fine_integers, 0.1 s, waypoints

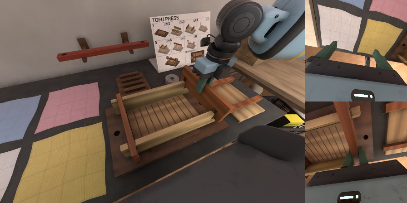R 429 -309 138, 1 0 -100, 0 -100 0, 16. L 433 394 243, 0 0 -100, 0 -100 0, 110. Base. Head -22 50. Camera 228 -29 409, 60 -24 -77, -37 -93 0
42852,-30944,13755,31405,47,103,1571,43317,39370,24343,-31415,-4,-9,11000,0,0,0,-3825,8729

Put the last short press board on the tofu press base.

42850,-30938,12325,31405,46,79,0,43315,39371,24331,-31416,-4,-4,11000,31,-4,-1,-3788,8759
